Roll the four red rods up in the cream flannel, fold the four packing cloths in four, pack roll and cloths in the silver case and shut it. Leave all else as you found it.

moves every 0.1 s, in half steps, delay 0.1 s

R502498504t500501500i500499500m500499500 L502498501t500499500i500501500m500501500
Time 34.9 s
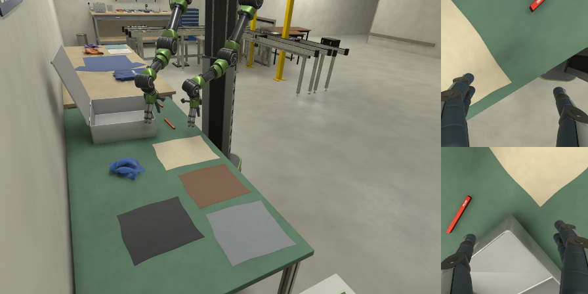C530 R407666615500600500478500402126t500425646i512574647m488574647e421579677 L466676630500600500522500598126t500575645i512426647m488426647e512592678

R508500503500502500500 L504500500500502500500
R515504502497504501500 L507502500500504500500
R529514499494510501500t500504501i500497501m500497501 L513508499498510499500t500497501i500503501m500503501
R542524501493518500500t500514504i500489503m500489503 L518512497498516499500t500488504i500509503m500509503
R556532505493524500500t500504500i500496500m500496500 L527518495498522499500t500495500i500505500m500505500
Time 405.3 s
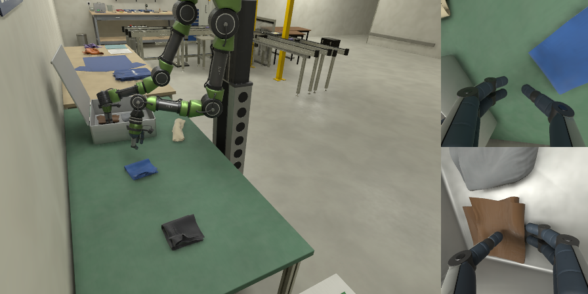C530 R324693653489596526537529411038t500472645i512527646m488527647e414618651 L400678552490594532487531406023t500520646i512481647m488481647e493625565

R502494497490500496500
R503490499
R503482499
R503474499502500501500
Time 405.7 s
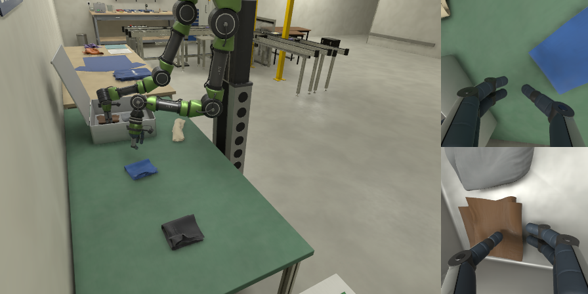C530 R324692652491597522537524410038t500472645i512527646m488527647e415618652 L400678552490594532487531406023t500520646i512481647m488481647e493625565

R503466499505500503500
R503462499508500503500
R503462499508500503500
R503468499508500503500
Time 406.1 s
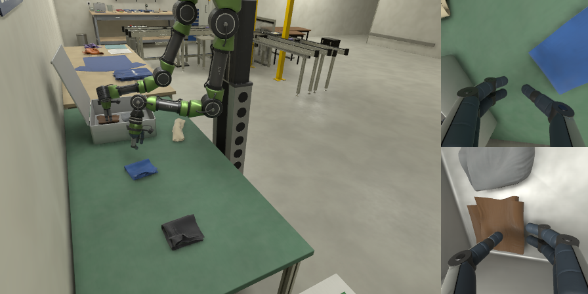C530 R325686652489596526537528411038t500472645i512527646m488527647e416619652 L400678552490594532487531406023t500520646i512481647m488481647e493625565

R502476501508500503500
R501486506508500503500t500504499i500497499m500496499
R500492512510500504500t500503500i500497500m500497500
R496496521511500505500t500503500
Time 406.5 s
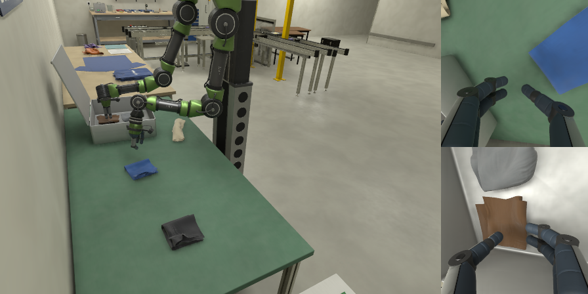C530 R324683653488595530536532413033t500474645i512525646m488525646e417619651 L400678552490594532487531406023t500520646i512481647m488481647e493625565

R495500530513500506500t500509498i500493499m500493499
R495500537515500507500t500504500i500496500m500495500
R495500542515500507500t500503500i500496500
R494498543513500506500t500502502i500497501m500497501
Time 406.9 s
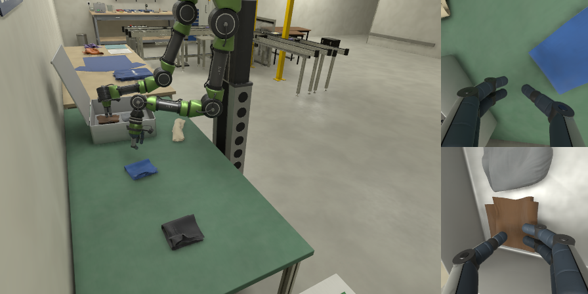C530 R323683659485592537535540415023t500479644i512520646m488520646e417619652 L400678552490594532487531406023t500520646i512481647m488481647e493625565

R495498542513500506500i500497501m500496501
R496498533510500504500t500503500i500496500
R497498524508500503500t500506498i500495499m500495499
R499496513t500502500i500498500m500499500
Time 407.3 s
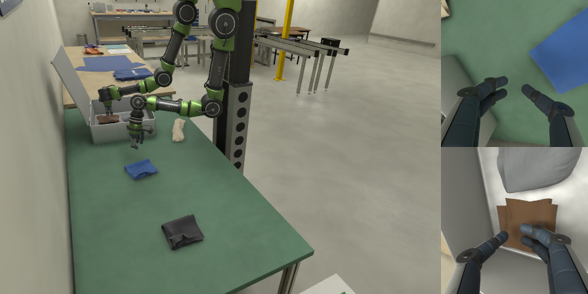C530 R322683665483589543534546418016t500483645i512517646m488516647e417619653 L400678552490594532487531406023t500520646i512481647m488481647e493625565

hold
Rm500501500
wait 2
R503504502
R502512504
